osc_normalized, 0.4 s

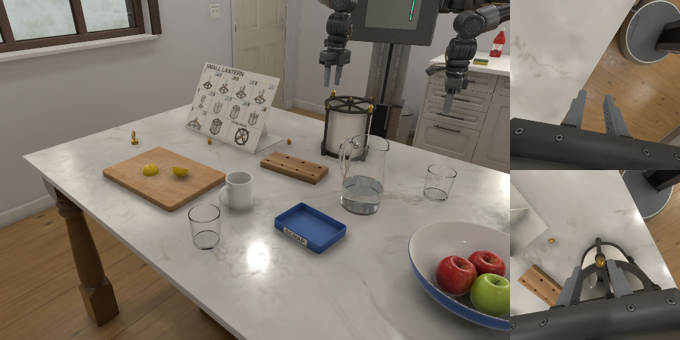R 517 -134 242, -2 -3 -100, -79 61 0, 38. L 448 282 180, -1 1 -100, -100 -4 1, 28. Base. Camera 1889 206 622, -79 -38 -48, -44 90 0

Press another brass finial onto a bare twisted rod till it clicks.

[0.132, -0.191, 0.091, -0.281, 0.068, 0.706, 0.30, 0.000, 0.000, 0.000, 0.000, 0.000, 0.000, 0.49, 0.000, 0.000, 0.000]
